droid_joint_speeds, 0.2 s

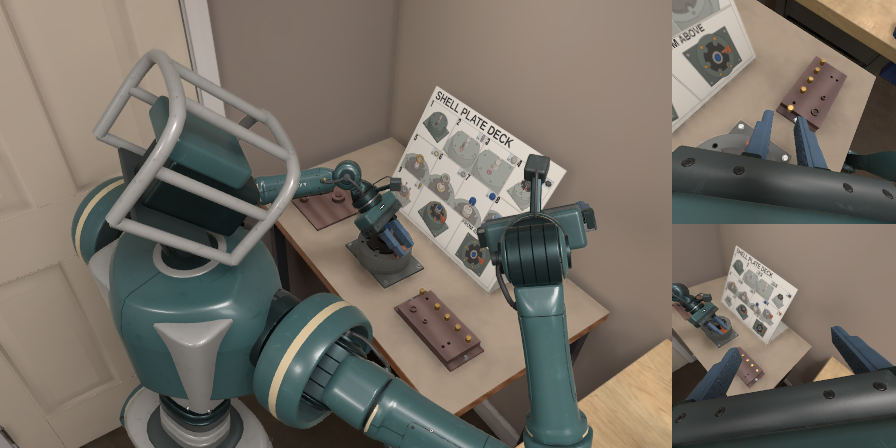R joints 32 81 35 123 -80 92 -5, 350 -359 505, 83 26 -49, 47 -80 38, 110. L joints 56 18 -58 79 -95 63 -41, 526 -56 119, 5 -75 -66, -100 -9 3, 27. Torso joints 447. Base. Camera -273 -514 1037, 57 46 -68, 63 -78 -1

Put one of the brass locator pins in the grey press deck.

[0.00, 0.00, 0.00, 0.00, 0.00, 0.00, 0.00, 0.00, -0.17, -0.09, -0.48, 0.78, -1.73, -0.55, 2.53, 0.76, 0.000, 0.000, 0.000, 0.00]
